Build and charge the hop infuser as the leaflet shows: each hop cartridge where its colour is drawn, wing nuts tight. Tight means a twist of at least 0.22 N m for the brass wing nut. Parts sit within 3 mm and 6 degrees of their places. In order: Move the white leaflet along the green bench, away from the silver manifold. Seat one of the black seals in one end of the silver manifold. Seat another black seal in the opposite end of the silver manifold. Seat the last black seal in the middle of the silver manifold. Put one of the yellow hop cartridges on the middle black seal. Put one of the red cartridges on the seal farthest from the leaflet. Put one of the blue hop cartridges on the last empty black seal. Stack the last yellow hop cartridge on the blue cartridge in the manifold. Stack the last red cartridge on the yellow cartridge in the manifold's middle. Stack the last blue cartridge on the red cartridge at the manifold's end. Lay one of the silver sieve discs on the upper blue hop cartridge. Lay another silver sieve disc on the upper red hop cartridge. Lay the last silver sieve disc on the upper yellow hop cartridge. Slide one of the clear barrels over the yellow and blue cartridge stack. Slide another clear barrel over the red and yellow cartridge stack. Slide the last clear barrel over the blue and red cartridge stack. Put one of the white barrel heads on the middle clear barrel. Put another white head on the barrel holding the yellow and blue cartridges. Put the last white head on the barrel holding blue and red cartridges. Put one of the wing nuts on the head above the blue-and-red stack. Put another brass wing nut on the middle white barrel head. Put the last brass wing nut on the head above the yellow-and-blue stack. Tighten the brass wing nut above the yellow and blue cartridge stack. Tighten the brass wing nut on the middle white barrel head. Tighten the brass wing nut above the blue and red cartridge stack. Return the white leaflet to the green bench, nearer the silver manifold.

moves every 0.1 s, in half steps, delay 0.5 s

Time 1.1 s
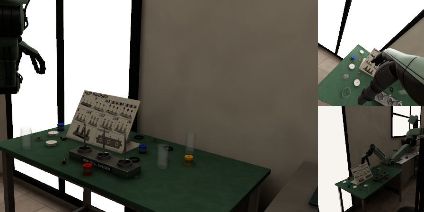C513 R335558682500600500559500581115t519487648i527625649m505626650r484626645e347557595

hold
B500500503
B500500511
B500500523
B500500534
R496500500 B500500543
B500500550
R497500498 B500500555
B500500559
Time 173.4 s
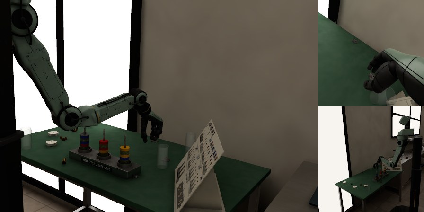C513 R499631657499600500567501575039t520527648i531585650m508585649r487548580e415585579

R499518502
hold
R497502501
hold
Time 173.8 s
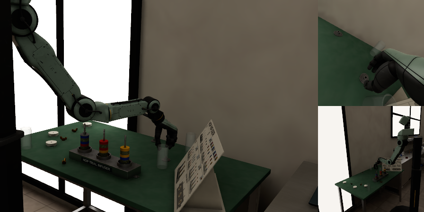C513 R516642658498600500577501564039t520527648i531585650m508585649r487548580e427577586

hold
hold
R500510500498500499500t500501500i500499500m500499500
R502522501t500504500i500495500m500496500
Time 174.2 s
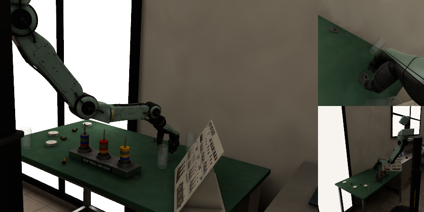C513 R518646658499600500578500562039t520527648i531585650m508585649r487548580e428576587

R501528503
R499528502t500504500i500495500m500496500
R500520500t500504500i500495500m500496500
R500510500i500495500m500496500
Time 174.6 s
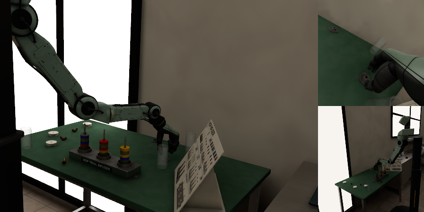C513 R518647658500600500578500562039t520527648i531585650m508585649r487548580e428576587

R500504500t500503500i500495500m500496500
Rt500504500i500495500m500496500
Ri500495500m500496500
Rt499504500i500495500m500496500
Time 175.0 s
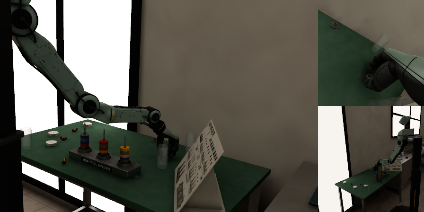C513 R518653659500600500578500562030t520531648i531580650m508581649r487548580e429575588

Rt499504500i500495500m500496500
Rt500504500i500494500m500496500
Rt500504500i500494500m500496500
Rt500504500i500494500m500495500
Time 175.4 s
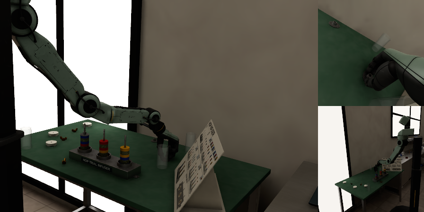C513 R518654659500600500578500562020t520535649i531573650m508576650r487548580e429574588

Rt500499500i500497499m500495500
Rt500502500m500499500
Rt501507498i499497499m500499499r500500499
Rt501512497i499496499m500498498r500500496
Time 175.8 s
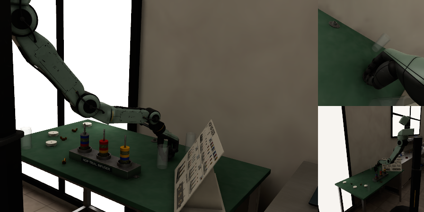C513 R518654659500600500578500562010t519540649i531567650m508571650r487548580e429574588

Rt501513496i498494498m499496497
R500498500r500500496
R500492500i498493498m499494498r500500497
R500480500r500500497
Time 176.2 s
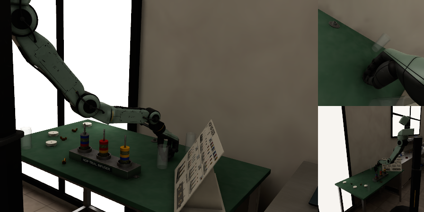C513 R518654659500600500578500562007t519540649i531564650m508568650r487548580e429575588

R500464500r500500497
R500452500r500501497
R500450500
R500458500r500501497
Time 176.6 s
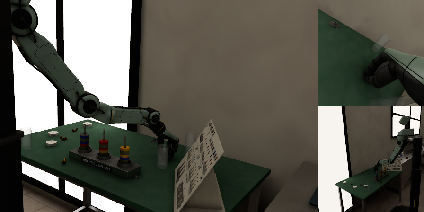C513 R518653659500600500578500562004t519543648i531564650m507568649r487548575e429575588

R500476500
hold
Rr499502498
hold
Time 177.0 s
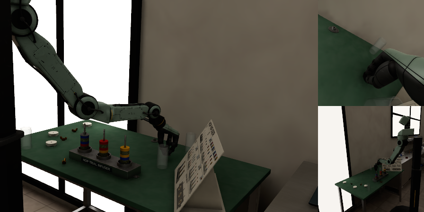C513 R518645659500600500578500562004t519542648i531563651m507568650r487549571e428576587

R498498499
R496488500500498500500
R489474498500496500500
R473458490500492500500
R453446481500488500500
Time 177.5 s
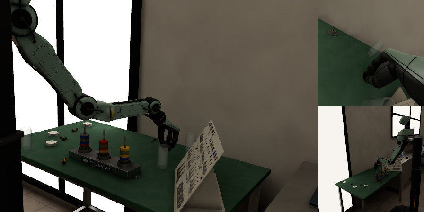C513 R518641659500600500578500562004t519542648i531563651m507568650r487550568e427577586

R434440477500484500500
R424442475500484500500
R418446472499484502500
R415450469499482502500
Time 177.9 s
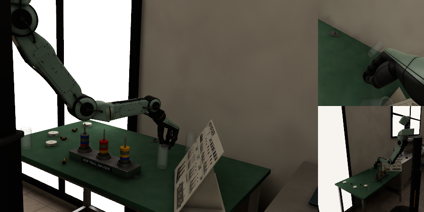C513 R517638658500600500577500563004t519542648i531563651m507568650r486551567e426577586

R413452468499482502500
R409456468499482502500
R407458467499482502500
R407460467499482502500
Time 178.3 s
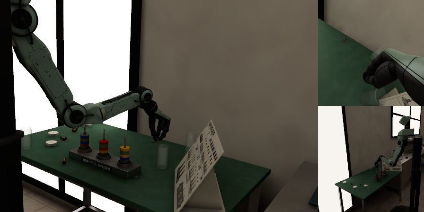C513 R504626654502600500570498571004t519542648i531563651m507568650r486551567e416585579

R407462467499484502500
R406466468498482503500
R405472467498482503500
R406476466499482502500
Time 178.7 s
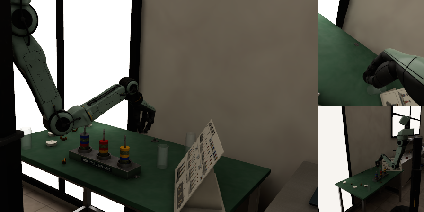C513 R482614646503600501559498581004t519543648i531563651m507568650r486551567e402592570

R413488468499484502500
R426500474499488502500
R453514484501490503500
R480522494
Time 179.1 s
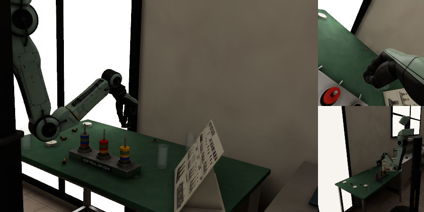C513 R464606640503600501549498587004t519543648i531563651m507568650r486551567e394594564

R497516498
R500506500
hold
hold
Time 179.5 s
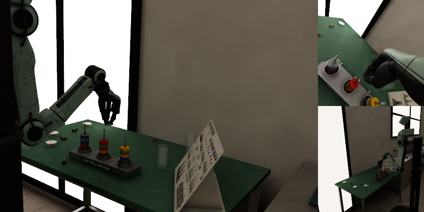C513 R445603633503600501539498592004t519543648i531563651m507568650r486551567e383596556

hold
R501504498501500503500
R501508498502500504500
R501512498502500504500
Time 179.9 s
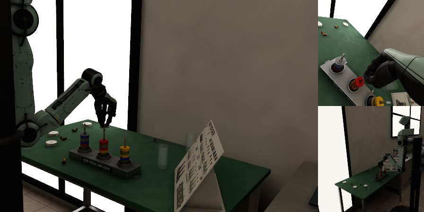C513 R442606632502600502537498593004t519543648i531563651m507568650r486551567e380596553

R498514499
R498520499
R500528500
R500544500t500510497
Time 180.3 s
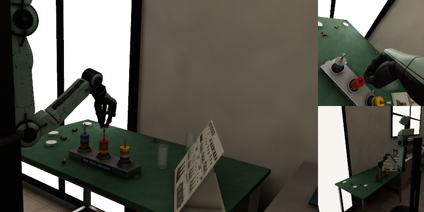C513 R442607632501600502537498593004t519543648i531563651m507568650r486551567e380596553

R500556500
R500546500
R498530499
R500518500
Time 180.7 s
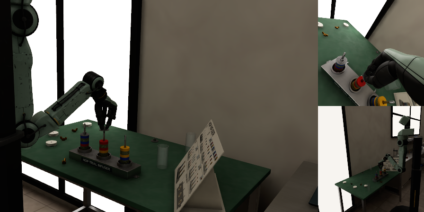C513 R442611632500600503537498593004t519543648i531563651m507568650r486551567e378596551

R500508500
R500504500
hold
hold
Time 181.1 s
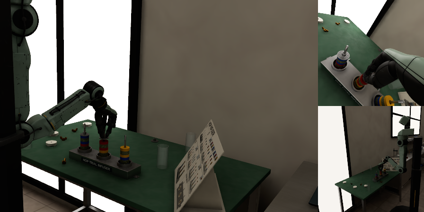C513 R442620632499600503537498593004t519542648i531563650m507568650r486551567e375596549

R500500500t500508498i499495498m500496498
R500498500t500503499i500498499m500499499
Rt500499500i500501500m500501500
R500498500
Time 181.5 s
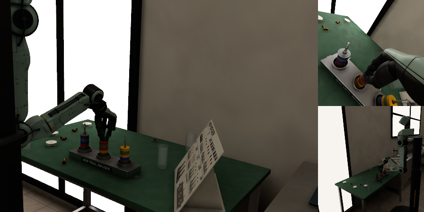C513 R442623632500600503537498593004t519542648i531563650m507568650r486551567e374596548

R500486500t500499500i499501500m500501500
R503474499i500501500m500501500
R514462500500508500500t500497500i500503500m500503500
R530454498500516500500t501493500i500509500m500507500r500499503
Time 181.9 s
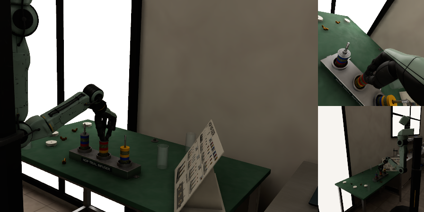C513 R442623632500600503537498593005t518542648i531563650m507568650r486551567e374596548

R558460499500526500500t501491500i500515499m500509500r500499506
R581470507498534499500t501490500i500515500m501511500r500499507
R587484527497536501500t500490500i500513500m501510500r500499507
R577494550498536499500t500494500m501506500r501499506
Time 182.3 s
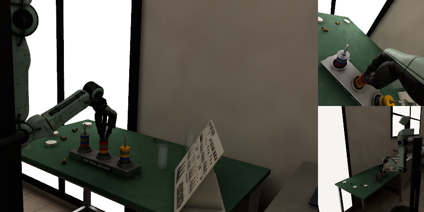C513 R442619632500600503538497593008t518540649i531565651m507570650r486551567e375596549

R551508573498536499500t500498500r501498505
R524522589498536499500
R504534583499534497500
R495542568501530498500
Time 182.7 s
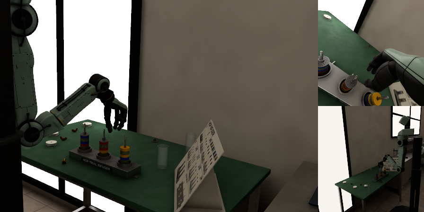C513 R456611633500600503557498582032t519530649i531580650m508581650r486550574e383596555

R493540541501522498500
R495528518501512498500
R497516505501506498500
hold
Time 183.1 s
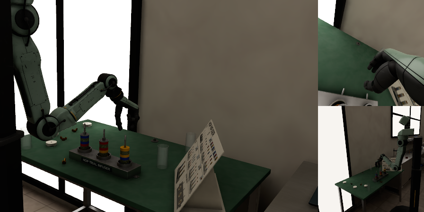C513 R466615651500600501579500561040t519526649i531586650m509585650r487548580e394593569

hold
hold
B503500500
B511500500
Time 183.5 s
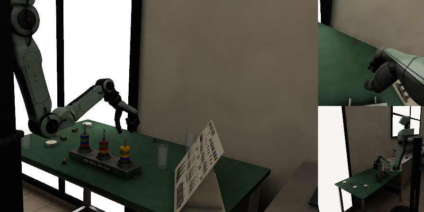C513 R466621656500600501586499552040t519526649i531586650m509585650r487548580e393593571

B523500500
R501504506 B535500500
B545500500
B551500500
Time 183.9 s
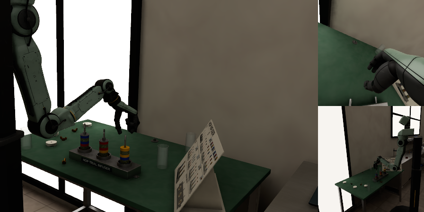C513 R465621656501600501586499551040t519526649i531586650m509585650r487548580e393593571

B554500499
B553500499
B551500500
B545500500
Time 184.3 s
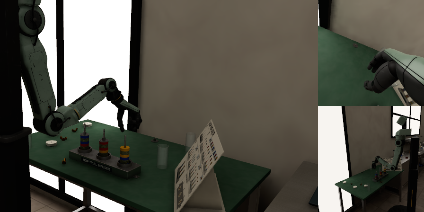C513 R469621670501600501586498551040t519526649i531586650m509585650r487548580e397593585

B537500500
B526500500
B515500500
hold
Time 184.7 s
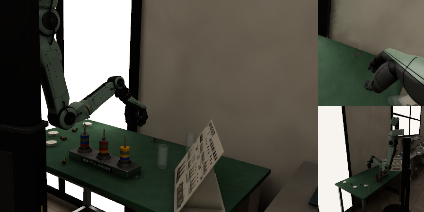C513 R476622690501600501586499551040t519526649i531586650m509585650r487548580e402593602

hold
hold
hold
hold
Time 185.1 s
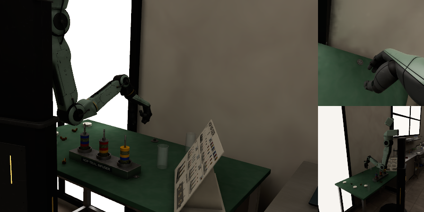C513 R480622705501600501586499551040t519526649i531586650m509585650r487548580e407593618

hold
hold
hold
R502490501500504500500
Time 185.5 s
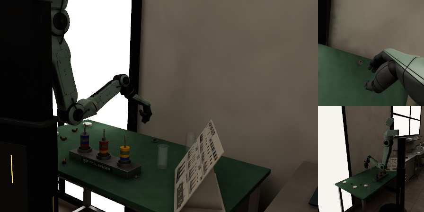C513 R480621704501600501586499551040t519526649i531586650m509585650r487548580e407593619

R505480508500510500500
R516480522500516500500
R530490538500522500500
R543512551500528500500
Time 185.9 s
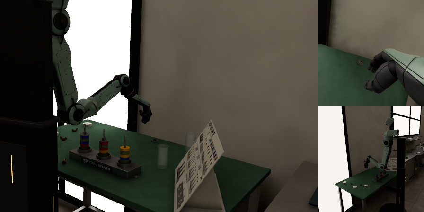C513 R480621705501600501586499551040t519526649i531586650m509585650r487548580e407593619

R549534557499532502500
R547544556500532500500
R542548549500530500500
R537548543501528498500
